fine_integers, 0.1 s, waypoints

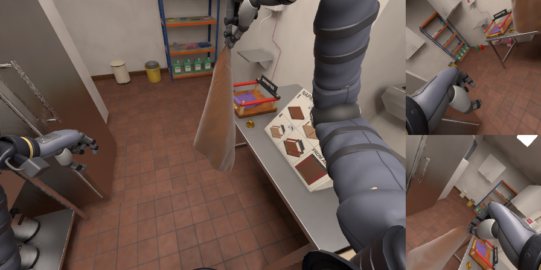R 518 -190 585, 36 12 -93, 88 29 37, 0, tips 14 41 125, 17 51 126, 6 45 62, -10 43 56, -22 42 51. L 488 220 318, 15 -9 -98, -85 49 -18, 20, tips 15 -22 124, 15 -72 126, 6 -43 74, -10 -40 66, -21 -39 59. Base. Head -15 45. Camera 128 -21 696, 68 -18 -71, -26 -97 0
51834,-18984,58463,16842,23369,4528,0,1411,4090,12528,1663,5138,12561,632,4494,6244,-1042,4339,5567,-2196,4198,5080,48777,22012,31755,-15190,26407,-2348,2045,1467,-2208,12423,1528,-7156,12555,649,-4349,7410,-988,-4003,6586,-2133,-3874,5920,0,0,0,-2624,7840

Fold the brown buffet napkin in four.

51938,-19013,58421,16847,23379,4521,0,1560,5535,12050,1856,3825,12082,632,4495,6283,-1063,4372,5540,-2132,4124,5107,48858,21934,31735,-15194,26417,-2339,2017,1488,-2158,12419,1521,-7163,12552,638,-4321,7458,-990,-4010,6618,-2110,-3875,5922,4021,9,32,-2604,7839
